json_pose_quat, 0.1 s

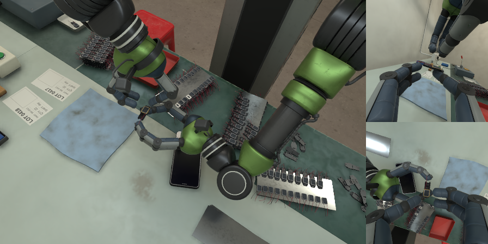R 403 -63 195, 9 9 -99, 42 -91 -4, 21, tips 0 -19 130, 12 18 131, -12 19 131. L 413 -55 156, 39 -91 14, -92 -37 14, 21, tips 0 20 146, 12 -19 147, -12 -19 147. Camera 637 151 621, -49 -25 -84, -56 82 9
{"right": {"position": [0.403, -0.063, 0.195], "rotation": [0.034, -0.975, -0.212, -0.054], "gripper": 0.021, "thumb": [0.000, -0.019, 0.130], "index": [0.012, 0.018, 0.131], "middle": [-0.012, 0.019, 0.131]}, "left": {"position": [0.413, -0.055, 0.156], "rotation": [0.461, 0.572, -0.320, 0.598], "gripper": 0.021, "thumb": [0.000, 0.020, 0.146], "index": [0.012, -0.019, 0.147], "middle": [-0.012, -0.019, 0.147]}}

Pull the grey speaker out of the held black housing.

{"right": {"position": [0.402, -0.064, 0.201], "rotation": [0.040, -0.960, -0.268, -0.073]}, "left": {"position": [0.412, -0.055, 0.156], "index": [0.012, -0.018, 0.147], "middle": [-0.012, -0.018, 0.146]}}
